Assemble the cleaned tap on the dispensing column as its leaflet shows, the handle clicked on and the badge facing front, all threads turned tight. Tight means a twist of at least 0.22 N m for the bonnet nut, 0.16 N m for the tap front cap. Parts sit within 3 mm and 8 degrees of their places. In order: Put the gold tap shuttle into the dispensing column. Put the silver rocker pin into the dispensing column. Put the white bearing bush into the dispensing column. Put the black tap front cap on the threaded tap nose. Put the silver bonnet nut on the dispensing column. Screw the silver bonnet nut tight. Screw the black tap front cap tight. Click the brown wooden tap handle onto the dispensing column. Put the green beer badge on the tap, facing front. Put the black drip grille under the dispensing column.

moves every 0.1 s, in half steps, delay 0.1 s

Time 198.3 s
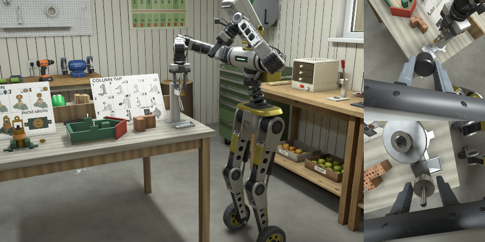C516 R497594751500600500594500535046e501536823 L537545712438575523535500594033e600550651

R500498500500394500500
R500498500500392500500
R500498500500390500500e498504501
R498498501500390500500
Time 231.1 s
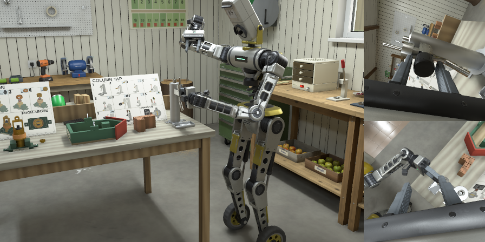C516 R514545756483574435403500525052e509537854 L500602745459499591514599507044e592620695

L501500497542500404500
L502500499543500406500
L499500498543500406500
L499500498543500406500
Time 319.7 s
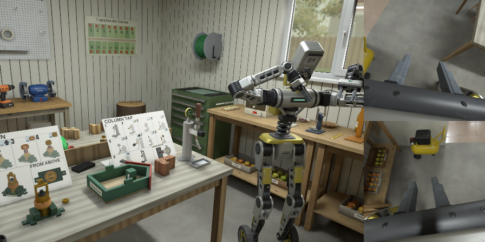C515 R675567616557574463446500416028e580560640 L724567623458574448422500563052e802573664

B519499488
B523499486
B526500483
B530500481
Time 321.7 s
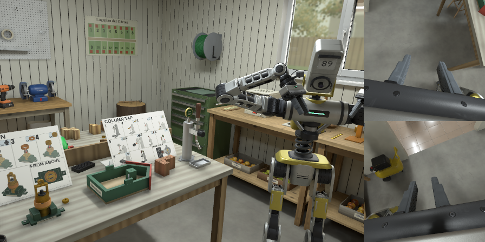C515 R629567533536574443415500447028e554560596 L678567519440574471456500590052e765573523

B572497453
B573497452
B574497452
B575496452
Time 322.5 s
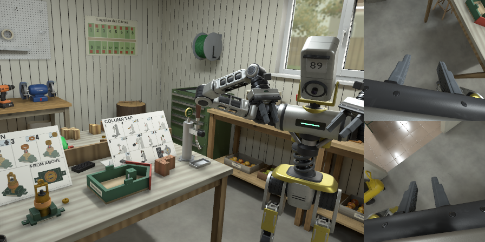C515 R581568492518574435403500474028e527560574 L623568465434575489484500599052e708573444

B575497452
B574497452
B574496452
B573496453
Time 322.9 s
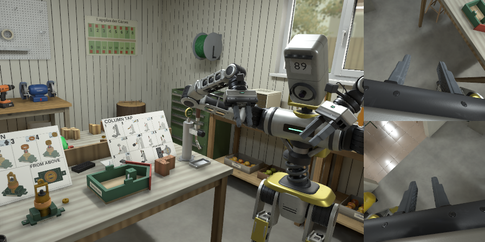C515 R552568477508574434401500489028e511560566 L590568443433575499499500600052e671573410

B572497454
B570498454
B569497455
B567497457
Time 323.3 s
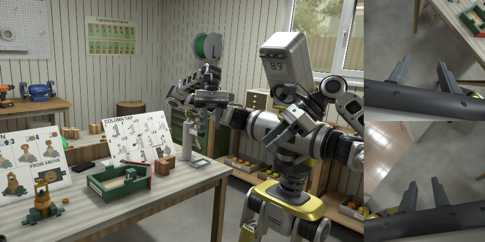C515 R523568467498574433400500503028e495560561 L555568428434575509513500599052e630573384

B565497458
B563498459
B561498460
B559498462
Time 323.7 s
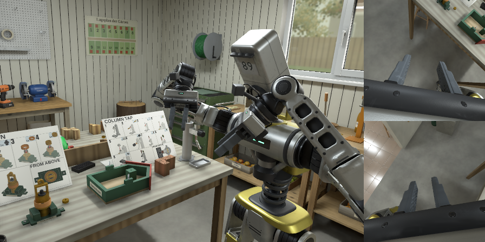C515 R495568461490574434401500516028e480560558 L522568419436575517526500597052e591573365

B557498463
B554498465
B551499467
B548499469
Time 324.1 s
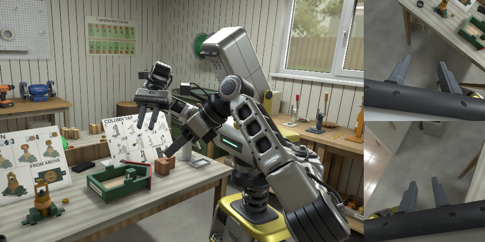C515 R470568459482574435404500527028e466560558 L492568414438575525537500593052e555573353

B545499471
B542499473
B538499475
B535499477
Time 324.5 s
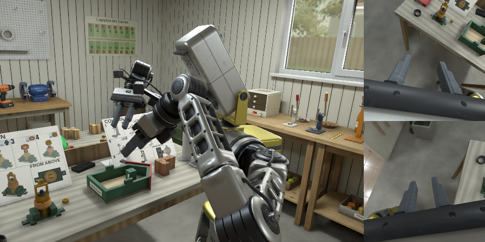C515 R451568460477574437407501536028e455560558 L469568413441575530545500589052e525573346

B532499480
B528500482
R500500498 B524500484
B521500486
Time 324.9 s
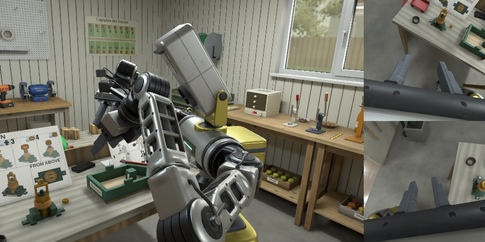C515 R437568461473574439409501541028e448560559 L451568413443575534550500586052e504573343

R502500500 L502500500 B518500489
B514500491
B509500494
B505500496
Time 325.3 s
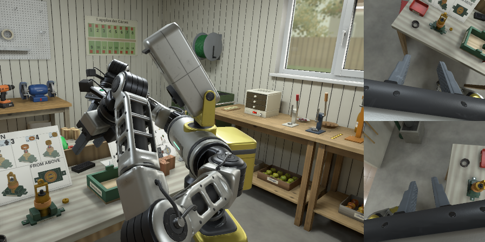C515 R429568462470574440411501545028e443560559 L442568414444575536553500584052e492573342

hold
hold
hold
B500500498
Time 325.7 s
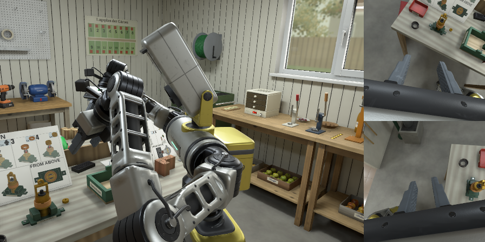C515 R428568463470574440411500545028e443560560 L441568414444575536554500584052e490573342

B501500494
B502500488
B502500482
B503500476
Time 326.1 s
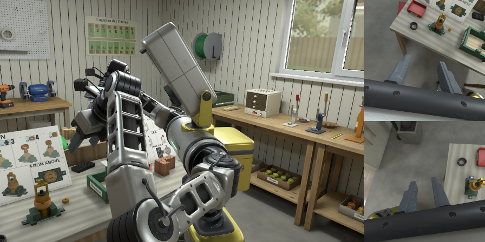C515 R428568465468574441412500548028e444560561 L439568416445574538556500583052e487573342

L500500502 B503500471
B504500465
R500500502 B504500459
B505500454
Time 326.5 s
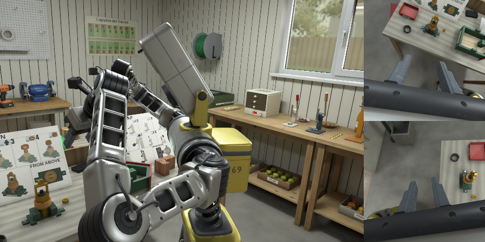C515 R427568474463574444417500556028e452560567 L434568424449574543564500577052e476573346

B505500450
B505499445
B506499440
R500500502 L500500502 B507500436
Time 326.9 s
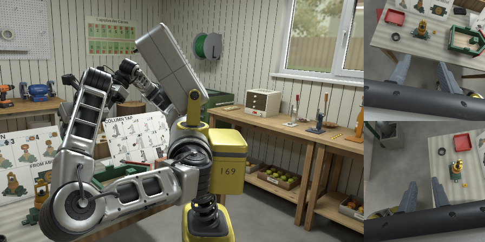C515 R428568489454574451427500568028e467560577 L426568439456575550575500566052e456573354

B507500433
B507499429
B508499426
B508500423
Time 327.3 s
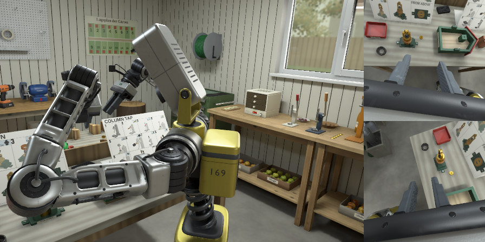C515 R432568508445574462443500582028e488560586 L420568460468575558587500549052e432573370

B508500421
B508499419
B508499417
B509499416
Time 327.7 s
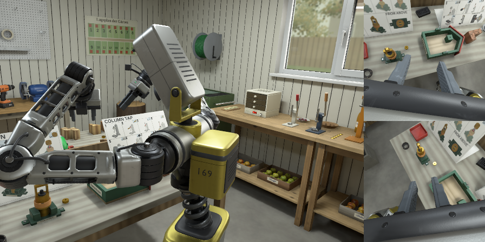C515 R442567529437574476465500593028e515560590 L419568484483575564597500526052e409573394

B509500415
R500500500 L500500500 B509500415
B508499415
B509499416
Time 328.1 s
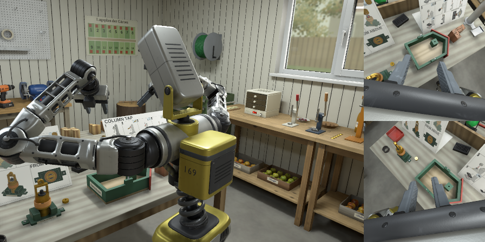C515 R458568547433574493490500599028e544560588 L424568510500575567600500500052e392573426

B509499417
B508499418
B508499420
B508500422
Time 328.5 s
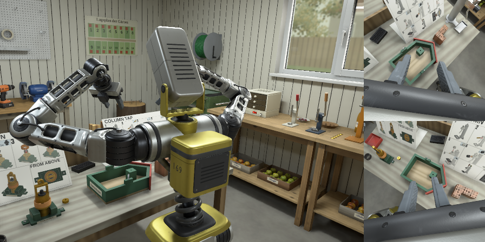C515 R478568561434574510515500599028e572560578 L436568534517575564597500475052e383573460

B508500425
B507500428
B507499431
B507499435
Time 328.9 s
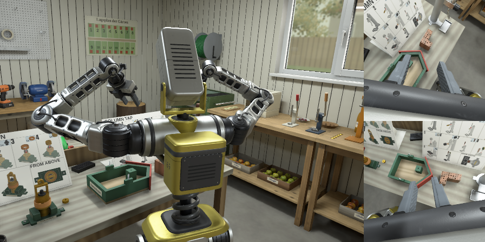C515 R498568568438574525537500593028e594560564 L451568551531575559589500454052e383573492

B506500439
R498500500 B506500443
L498498498 B505500447
B505500453
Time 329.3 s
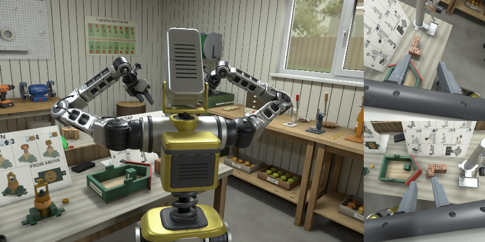C515 R515567571443574536553500584028e609560549 L466568563541575552579500438052e388573518

B504500458
B504500463
B503500468
B503500474
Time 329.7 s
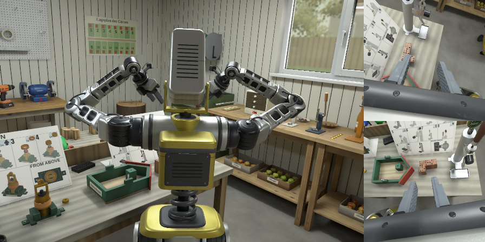C515 R527567571448574542564500577028e617560536 L477568569547575547570500429052e395573535

R498500500 B502500480
B502500486
L498500498 B501500491
hold
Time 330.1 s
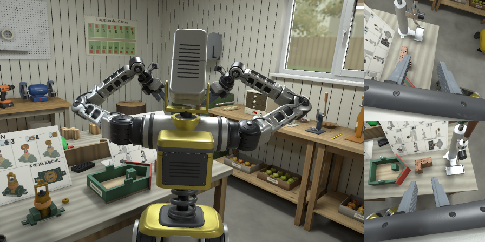C515 R532567570451574545568500573028e621560530 L482567571550575544566500425052e399573543

hold
hold
hold
L472518506494500504526
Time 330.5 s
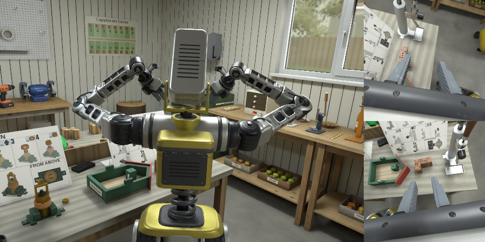C515 R532567570451574545568500573028e621560529 L482568571550574544566500425052e399573544

L445536512489498509500
L423548517483498511500
L411554518481498511500
L407558518481498513500
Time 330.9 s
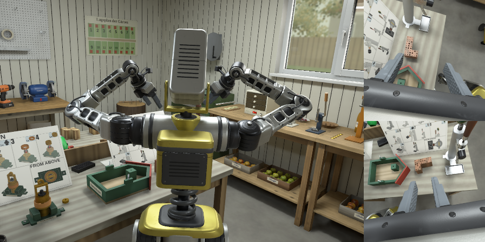C515 R532567570451574545568500573028e621560529 L469576574545582537567497426078e393577538

L407558518481496513500
L405558521481496515500
L405556521483496515500
L405556521483496513500
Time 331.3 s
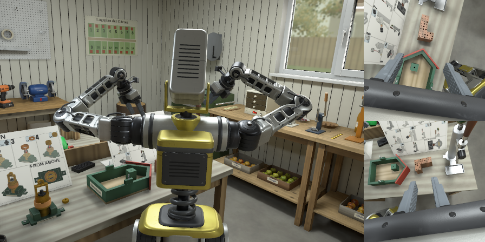C515 R532567570451574545568500573028e621560529 L448588578535590525569493428078e386582528

L405554519485494513500
L405552519487494513500
L403550521487494513500
L403550521487494513500
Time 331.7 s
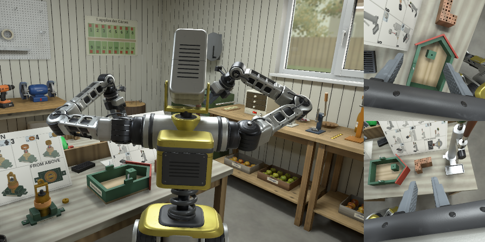C515 R532567570451574545568500573028e621560529 L427600582526595516573492432078e382584520

L403548521489492513500
L401546521491492513500
L401546521493492513500
L401546521495492512500
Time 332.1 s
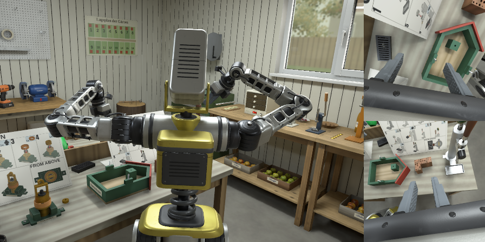C515 R532567570451574545568500573028e621560529 L406611587517598509577492436078e381585518

L403544521495490512500
L403544521495490512500
L403546523495492512500
L411558522495492510500
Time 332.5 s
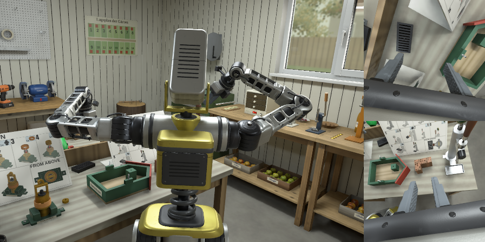C515 R532567570451574545568500573028e621560529 L384621591508600505581496442078e382586519

L423570519497492510500
L441584514499494508500
L461592511498498506500
L483582509
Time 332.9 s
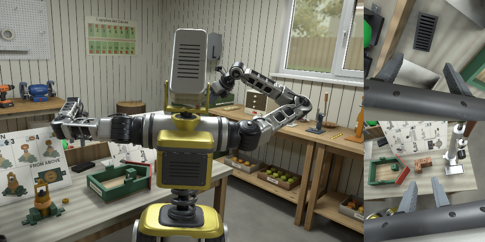C515 R532567570451574545568500573028e621560529 L369637594503600501584499446078e384589523

L496562506
L500534502502498502500
hold
hold
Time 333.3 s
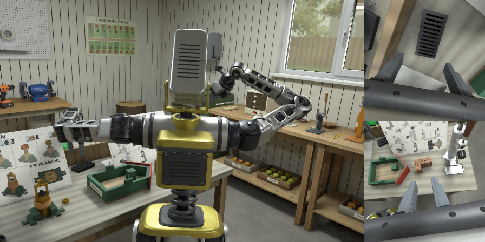C515 R532567570451574545568500573028e621560529 L367648595501600501584500446078e385593524

hold
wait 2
L504522500
L508546497
L508556497
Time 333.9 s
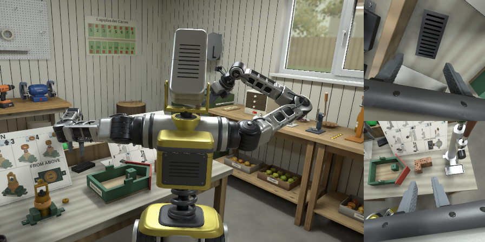C515 R532567570451574545568500573028e621560529 L367650595501600502585500447078e385594524

L506552498
L504544498
L502534498
L500530500
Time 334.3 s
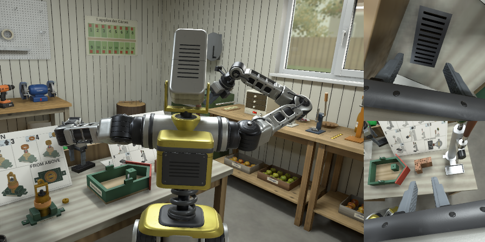C515 R532568570451574545568500573028e621560529 L369661594501600502585500447078e386598524

L500528500
L500528502
L500526500
L500516500
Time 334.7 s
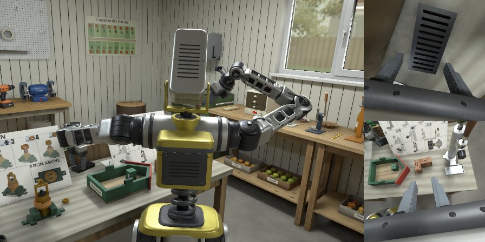C515 R532567570451574545568500573028e621560529 L369668594501600502585500447078e388600525

hold
L500500500
hold
L500500500500500500460
L500500500500500500460
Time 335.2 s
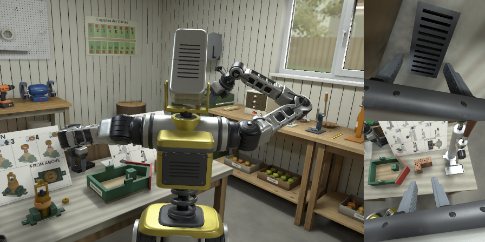C515 R532568570451574545568500573028e621560529 L369670594501600502585500447078e388601525

L500500500500500500460
L500500500500500500490
L500500500500500500490
L500500500500500500490
L500494500
L504474498
L507450491
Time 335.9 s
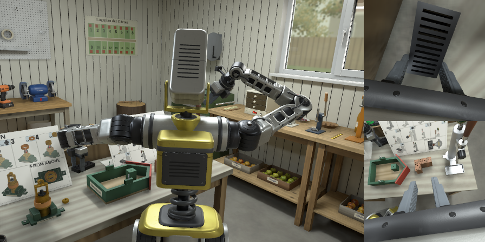C515 R532568570451574545568500573028e621560529 L369669594501600502584500447057e388601525

L513442479494504504500
L517446463484506507500
L522458446477508512500
L528468436471510516500
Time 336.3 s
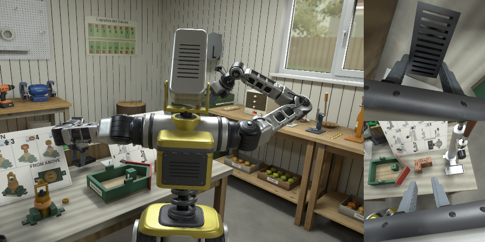C515 R532567570451574545568500573028e621560529 L372658590498600497583500444057e384596520

L543462431471510512500
L560448436476506504500
L575438453487498493500
L586432472499492482500
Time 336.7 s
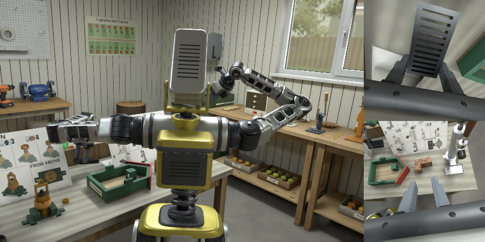C515 R532568570451574545568500573028e621560529 L381649576488597479579496439057e381592516

L591428486504488476500
L594428494508488473500
L596432495510488473500e496480494
L600436497510490475500
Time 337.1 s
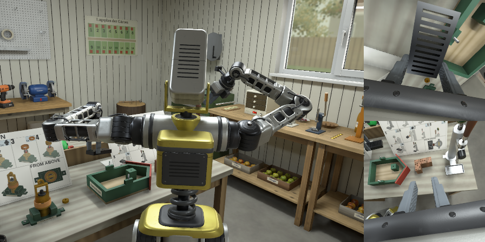C515 R532568570451574545568500573028e621560529 L400634571504598481582486445057e380588512

L606446499509492479500
L610456502509496481500
L611470506509502485500
L613482508509506491500
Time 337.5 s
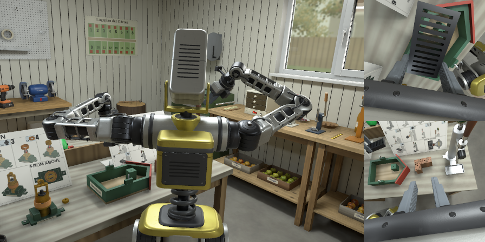C515 R532568570451574545568500573028e621560529 L422622571520597489582477448057e380587515

L613496510508510495500
L611508512506514500500
L607520515506518504500
L605526515507520508500
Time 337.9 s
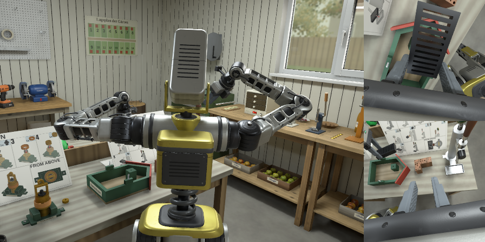C515 R532567570451574545568500573028e621560529 L447621573522597493577478441057e387591528

L603528515507520508500
L603528515507518508500e569504569
L603530515507518508500e575490567
L603530517507520508500e584498562
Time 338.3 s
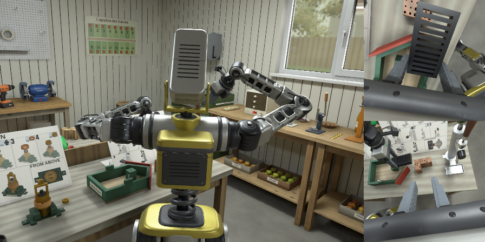C515 R532568570451574545568500573028e621560530 L470627576515599494569485429057e402595545

L605530517507520508500e592504556
L603530517507520508500
L601532517507520508500
L600536519507518508500
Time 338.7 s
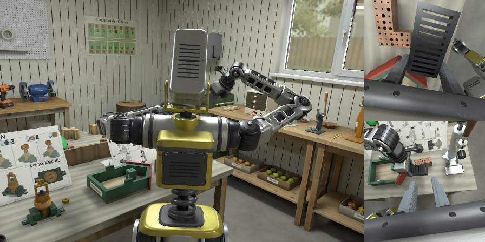C515 R532567570451574545568500573028e621560529 L492634580508600497558493419057e422595558

L594548524506514506500
L586560528504512504500
L572576531504508502500
L556582534504506502500
